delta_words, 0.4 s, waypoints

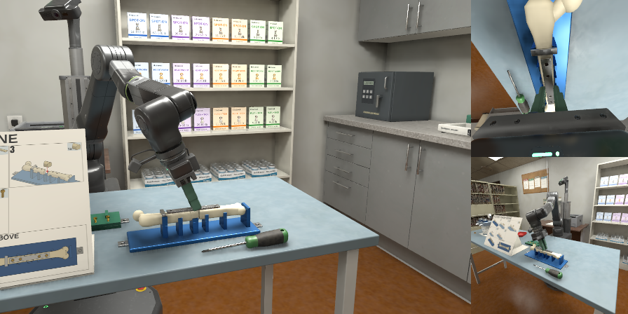R -96 297 836, 35 93 13, -34 0 94, 15. Base. Camera 1227, 0 21 98, 100 -1 0

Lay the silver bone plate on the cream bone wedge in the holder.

R up 2 near 1 close 5 B500500500
